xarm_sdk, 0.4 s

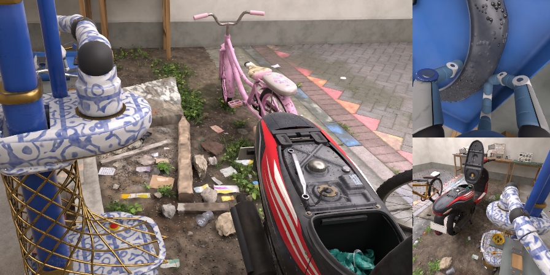R -57 683 16, 3 18 -98, -19 -97 -18, 43, tips 0 -46 147, 7 20 139, -7 20 139. Base. Camera -37 -1244 705, 31 82 -49, 94 -33 3
arm.set_servo_cartesian([-57.3, 683.2, 15.6, -169.7, 0.2, -10.8])
arm.set_gripper_position(257)
arm.move_thumb(0.0, -46.3, 146.9)
arm.move_index(7.2, 19.6, 138.6)
arm.move_middle(-7.0, 20.0, 138.5)
base.move(0.0, 0.0, 0.0)

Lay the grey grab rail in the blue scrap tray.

arm.set_servo_cartesian([-57.6, 684.4, 44.1, -169.3, 0.1, -10.8])
arm.set_gripper_position(457)
arm.move_thumb(0.0, -52.8, 146.9)
arm.move_index(36.4, 25.1, 145.8)
arm.move_middle(-35.5, 25.6, 145.7)
base.move(0.0, 0.2, 0.0)
